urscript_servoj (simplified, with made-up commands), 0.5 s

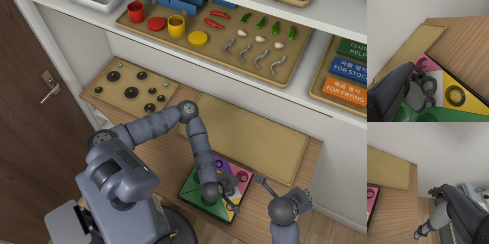R joints 84 65 -62 124 -110 90 -126, 492 -260 1077, 0 0 -100, 100 0 0, 96, tips 15 -12 123, 21 106 124, 4 106 125, -13 107 122, -28 104 102. L joints 85 0 -108 108 49 -96 124, 419 -75 853, 0 0 -100, -98 -20 0, 12, tips 18 -28 107, 18 -64 108, 7 -45 63, -10 -42 56, -22 -42 51. Torso joints 666. Base. Camera 91 -295 2043, 26 44 -86, 84 -55 -3
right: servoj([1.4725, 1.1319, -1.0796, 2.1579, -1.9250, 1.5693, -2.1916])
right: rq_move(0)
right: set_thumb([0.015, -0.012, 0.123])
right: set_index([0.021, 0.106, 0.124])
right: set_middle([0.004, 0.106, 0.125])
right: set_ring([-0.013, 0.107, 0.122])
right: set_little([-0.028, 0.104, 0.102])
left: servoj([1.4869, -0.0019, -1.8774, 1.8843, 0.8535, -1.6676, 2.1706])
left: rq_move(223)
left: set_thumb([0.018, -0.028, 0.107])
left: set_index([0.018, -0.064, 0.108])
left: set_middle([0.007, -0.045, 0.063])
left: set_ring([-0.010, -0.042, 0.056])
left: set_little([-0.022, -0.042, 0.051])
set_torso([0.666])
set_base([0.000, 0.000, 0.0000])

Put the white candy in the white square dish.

left: rq_move(206)
left: set_thumb([0.018, -0.023, 0.107])
left: set_index([0.018, -0.069, 0.109])
left: set_middle([0.007, -0.045, 0.062])
left: set_ring([-0.010, -0.041, 0.056])
left: set_little([-0.021, -0.042, 0.051])
set_base([0.000, 0.000, -0.0001])
